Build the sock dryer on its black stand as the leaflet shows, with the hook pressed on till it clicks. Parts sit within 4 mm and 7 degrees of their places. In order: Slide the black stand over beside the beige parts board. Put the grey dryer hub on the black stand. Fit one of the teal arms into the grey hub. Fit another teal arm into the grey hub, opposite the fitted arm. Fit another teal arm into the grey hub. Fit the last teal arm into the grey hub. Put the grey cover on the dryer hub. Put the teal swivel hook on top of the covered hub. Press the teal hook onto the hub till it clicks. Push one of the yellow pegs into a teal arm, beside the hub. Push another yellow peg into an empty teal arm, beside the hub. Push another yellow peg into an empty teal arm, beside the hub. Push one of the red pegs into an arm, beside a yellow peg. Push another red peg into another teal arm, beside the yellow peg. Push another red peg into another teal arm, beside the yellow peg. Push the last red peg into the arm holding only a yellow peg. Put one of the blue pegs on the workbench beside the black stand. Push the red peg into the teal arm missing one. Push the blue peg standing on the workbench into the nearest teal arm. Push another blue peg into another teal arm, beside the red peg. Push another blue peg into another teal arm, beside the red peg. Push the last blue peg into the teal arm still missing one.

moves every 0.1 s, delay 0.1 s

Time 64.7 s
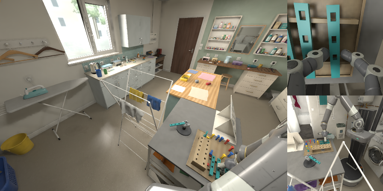C536 R646707305506600497579493440019t500478676i530624657m500520678r470622659e601551281

Rt500506498i500499501m500491497r500502498
Rt500517492i500495505m500474487r500499501
Rt500527486i500493506m500459476r500496504
Rt500530484i500492506m500456473r500493506
R500499500i500491507m500456473r500492506
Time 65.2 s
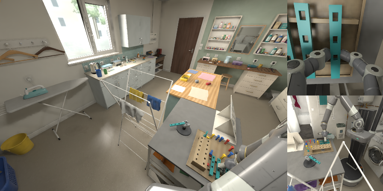C536 R646707305506600497579493440013t500481675i530616665m500518677r470617663e601551281

R500497500i500494504r500492506
R500490501i500497502r500493505
R500480501500502500500r500494504
R499469506500505500500
R496460515500508500500e475481493
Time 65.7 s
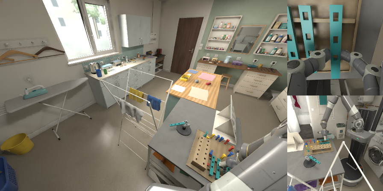C536 R646698306506600497577493437013t500482675i530606672m500518677r470607671e596546279

R494460528500510500500i500502498r500497502e476485500
R492470541499511500500e482493511
R490482551499511500500
R489490556500511500500
R488493557500512500500m500455473r500501499
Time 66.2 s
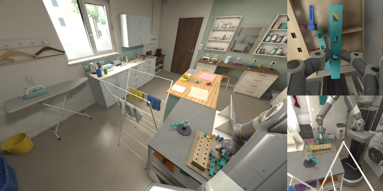C536 R641684329506600495562492422013t500482675i530602674m500518677r470604673e587543286

R488494558500512500500
R488494558501511500500t500528486r500500499
R488494557501511500500r500497501
R488493557501511500500r500495502e498516527
R487493557501511500500r500494503e498518527
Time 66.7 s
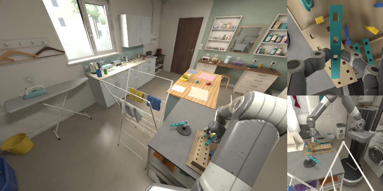C536 R634680362504600494543493410013t500482675i530602674m500518677r470602673e584551302

R488494557500511499500r500494503e496520530
R488494557500511499500r500494503
R488494557501511500500
R489494555501511500500
R490495549501509499500
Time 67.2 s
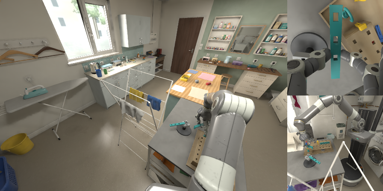C536 R627676393503600493522492403013t500482675i530602674m500518677r470595676e582565320

R491498540501507499500
R494502527501505500500
R498508514501502500500
R500512505
R500512501
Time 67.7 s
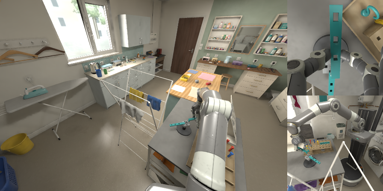C536 R624680406503600493514492401013t500482675i530602674m500518677r470594677e580576329

R500508500
R500504500
hold
hold
hold
R501501500501503498500
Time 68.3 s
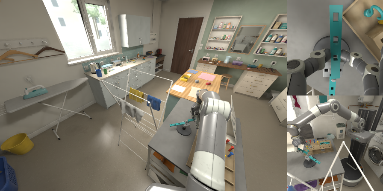C536 R624681406503600493514493401013t500482675i530602674m500518677r470594677e581576329

R501503500501506497500
R500503500500504498500
R500503500
R500505500
R500507499
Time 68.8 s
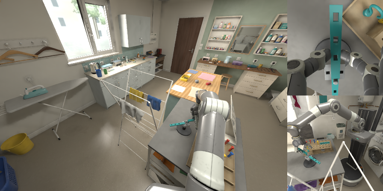C536 R625683407506600493508493401013t500482675i530602674m500518677r470594677e579577330

R499506500
R499504500
hold
hold
hold
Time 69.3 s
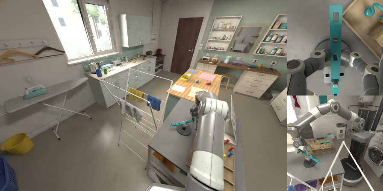C536 R625685406506600493508493401013t500482675i530602674m500518677r470594677e579577330

R499503500501500498500e500498499
R498507500501499496500e496496499
R498508500500500496500e496499501
R499507500500500498500e498502502
R500505499
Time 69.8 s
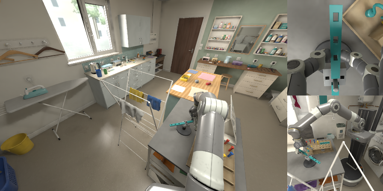C536 R624688407511599494508493401013t500482675i530602674m500518677r470594677e579577330

Rt500522490i500505497m500464481
R500500500t500508497i500502499m500487495
Rt500499500i500501500m500501500
Rt500498500i500499500m500502500
Rt500497500m500502500
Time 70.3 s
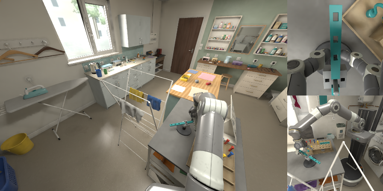C536 R624689406510599494509493401017t500480675i530602674m500520678r470594677e578577330

Rt500497500i500497502m500502500
Rt500497500i500501500r500506497
Ri500506496r500510495
Rt500498500i500511493m500501500r500517491
Ri500516489m500501500r500516490
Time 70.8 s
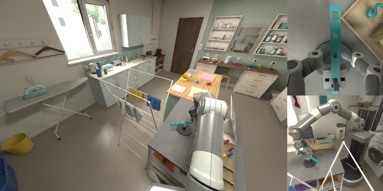C536 R624689406510599494509493401023t500476675i530603673m500522678r470602673e578577330

Ri500513490m500501500r500515490
Rt500499500i500507495r500512491
Ri500505496r500509492
R500498500
R500487499500499500500i500505496r500504496
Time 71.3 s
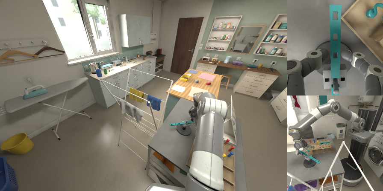C536 R624689406510599494509493401025t500475675i530615665m500523678r470621660e578577330

R500476497500497501500i500505496
R501473488500494501500i500505496r500505496
R503478478500492501500i500505496r500505496
R505490463499490501500i500505495
R506502450499487502500
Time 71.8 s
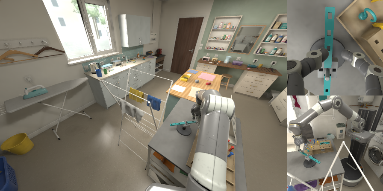C536 R625678396510599495521493403025t500475675i530621660m500523678r470624658e578564321

R507507443499486502500i500504496e509471467
R508508441499486502500i500503497e510474467
R508509441499486502500i500503497e508478469
R507510441499486501500e508481470
R507510441498486501500i500503497e508484470
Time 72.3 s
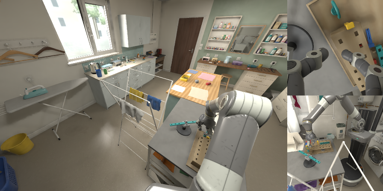C536 R629683367508600497545494411025t500475675i530619662m500523678r470624658e582550303

R508509441498486502500i500503497
R508510441498486502500i500503497
R508510441498487501500i500507494
R507509441498487501500
R507509443498487502500i500508493
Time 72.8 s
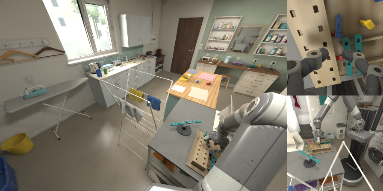C536 R633688334507600497568493427025t500475675i530620661m500523678r470623658e586544287

R506509451499488501500i500503497
R505509461499491501500
R503511476499495501500e510502491
R502514489499498500500e511506499
R501514496
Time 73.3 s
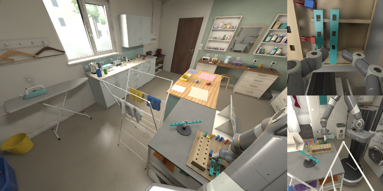C536 R636694313506600497580493440025t500475675i530625657m500523678r470623658e591543280

R500511499
R500506500
R500502500
hold
hold
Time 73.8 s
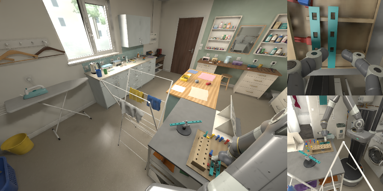C536 R636698312506600496580493440025t500475675i530625657m500523678r470623658e592545282

R500508500
R500516500
R503514498
R506508496
R506505494
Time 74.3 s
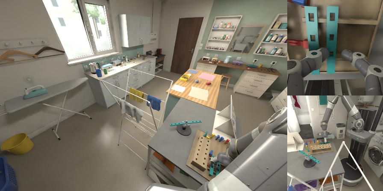C536 R637704311506600496580493440025t500475675i530625657m500523678r470623658e596548284

R505506496t500500501
R502507499
R500507500
hold
hold
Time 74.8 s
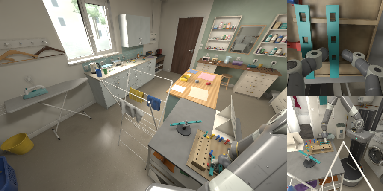C536 R639707310506600496580493440026t500475676i530625657m500523678r470623658e598550285

R499500501
hold
R500500500t500505500m500496500
Rt500506500m500495500
Rt500506500m500495500
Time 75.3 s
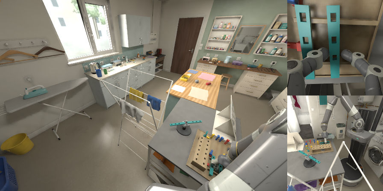C536 R638707311506600496580493440020t500478676i530625657m500520678r470623658e598550285

Rt500506500m500495500
Rt500507497i500498501m500490496r500500499
Rt500517492i500493506m500473487r500497502
Rt500528485i500493506m500458475r500494505
Rt500530484i500492506m500456473r500494505
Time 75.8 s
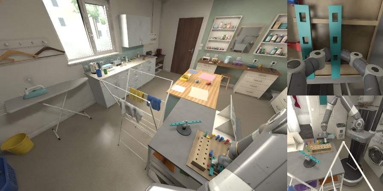C536 R638707311506600496580493440014t500481675i530620661m500518677r470617664e598550285

Ri500492506m500455473r500495504
R500498500i500492506r500495503
R500494500i500492505r500496503
R499484501500498500500i500492505r500497502
R498473504500496500500i500492505r500496503
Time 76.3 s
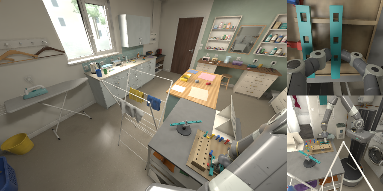C536 R638703311506600496580493441013t500482675i530607670m500518677r470610669e596548283

R495468515500494500500i500492505r500498501
R491468529500492500500i500492504
R486474543499490500500
R483480553499489501500i500495502r500497502e491499511
R482482557500489501500
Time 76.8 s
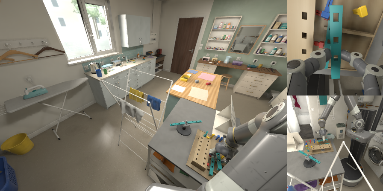C536 R633688329507600497589492455013t500482675i530597675m500518677r470607671e587543284

R483482557500489500500
R481482557500489500500
R481483557500489501500i500499501r500500499
R482483557500489501500
R483483556501489500500r500499500e500510520
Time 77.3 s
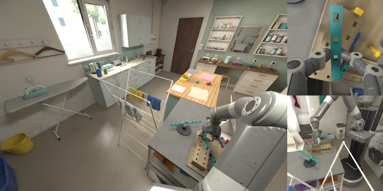C536 R622678361507600497597493475013t500482675i530595676m500518677r470603672e583546295

R482483556501489500500r500495503e500512520
R482482556500489500500r500493503e499514524
R482482557500489500500
R482482557501489500500
R482483557501489500500r500498501
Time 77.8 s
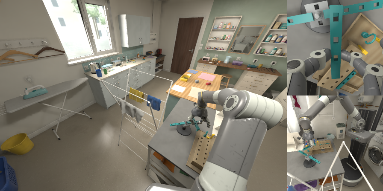C536 R612668393507600499600493496013t500482675i530595677m500518677r470596675e582555309

R482484556501489500500
R483491553500489500500
R485500547500491499500
R489516535501495499500
R493529523501498500500
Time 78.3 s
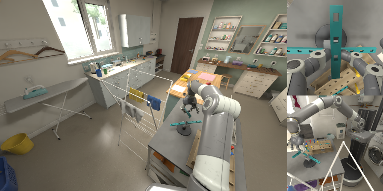C536 R603666419507600500599493514013t500482675i530595677m500518677r470595676e579571326

R498533511e505521511
R501532504
R501525500
R500516499
R499508499
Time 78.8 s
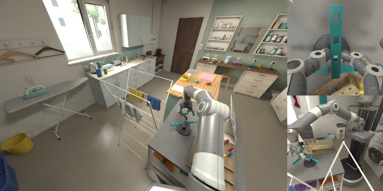C536 R603681423507600500599493514013t500482675i530595677m500518677r470595676e580579331

hold
hold
hold
R500502500502502500500
R500504500503505500500
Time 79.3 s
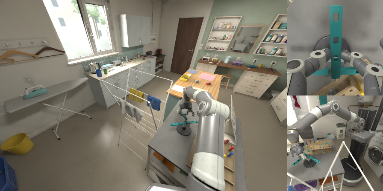C536 R603682423507600502599493513013t500482675i530595677m500518677r470595676e580579331

R500503500
R500503500
R500505500
R500507500
R500506499
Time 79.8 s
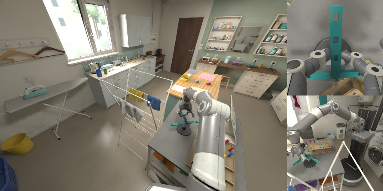C536 R603685423507600503599493509013t500482675i530595677m500518677r470595676e581579331

R500504499
hold
hold
hold
R500503499503500500500
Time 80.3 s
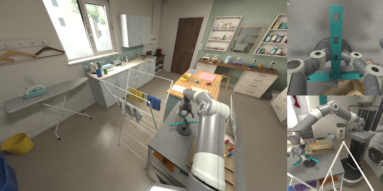C536 R603686423507600503599493509013t500482675i530595677m500518677r470595676e581580331

R500507498505501501500
R501508498
R500507499
R500505500
Rt500522490m500464481
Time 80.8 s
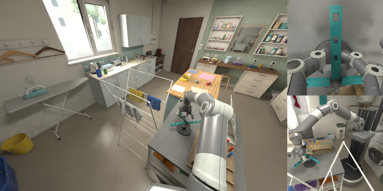C536 R603690422506600507599493508013t500482675i530595677m500518677r470595676e583578329

Rt500508497m500487495
Rt500499500m500501500
Rt500498500m500502500
Rt500497500m500502500
Rt500497500m500502500
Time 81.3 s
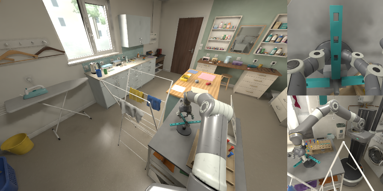C536 R603690422506600507599493508019t500479676i530595677m500521678r470595676e583579329

hold
Rt500498500i500505497r500505497
Rt500498500i500517491r500516491
Rt500498500i500517490m500501500r500517491
Rt500498500i500516490r500516490
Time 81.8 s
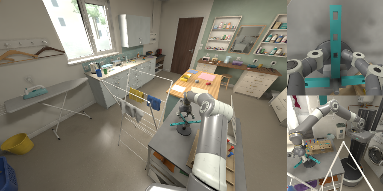C536 R603690422506600507599493508024t500476676i530610668m500523678r470611668e583579329

Ri500513490r500514490
Ri500511491r500511491
Rt500499500i500508493r500508494
hold
R500498500r500502498
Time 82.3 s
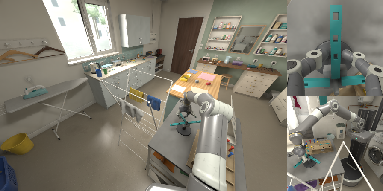C536 R603690422506600507599493508026t500474676i530624657m500523678r470624658e583579329

R500487500500501500500
R500474498500502501500
R502464491499505502500
R505463481499508503500t500501500e503476481
R509474467499509503500e508471473
